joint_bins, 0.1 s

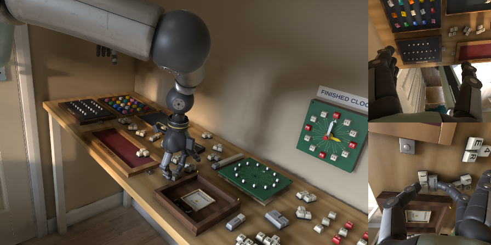R joints 78 42 -104 97 -68 -13 121, 509 -230 847, 4 0 -100, 92 38 4, 30, tips 0 -26 145, 23 99 133, 0 22 146, -23 99 133. L joints -37 137 27 117 -55 24 -120, 477 321 1082, 0 0 -100, 0 -100 0, 126, tips 0 76 145, 23 -74 147, 0 -74 147, -23 -74 147. Torso joints 810. Base. Camera 108 -833 1317, 52 76 -39, 85 -52 12

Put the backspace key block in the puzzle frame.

130 128 130 130 124 129 133 29 128 130 128 128 126 129 128 127 128 128 126 129 128 128 128 128 128 128 128 255 128 128 128 128 128 128 128 128 128 128 128 128 128 128 128 128
